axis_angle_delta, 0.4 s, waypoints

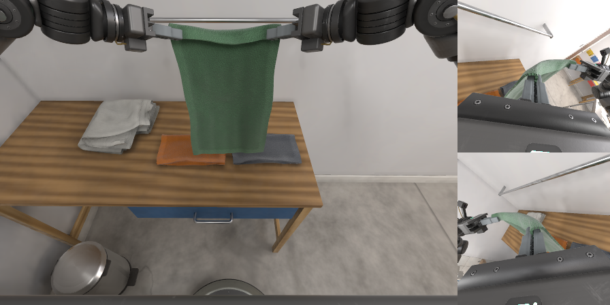R 641 -104 1305, 56 74 -38, 60 -68 -42, 3. L 643 124 1304, 54 -75 -38, -62 -66 42, 3. Base. Head 0 52. Camera 126 0 1519, 61 0 -79, 0 -100 0

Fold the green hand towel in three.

right position: 0.1 -0.1 -0.3; rotation: 0.13 0.91 0.39 0.3; gripper: 0.3
left position: 0.1 0.0 -0.3; rotation: -0.21 0.89 0.39 0.4; gripper: 0.1
base: 0.0 0.0 0.0
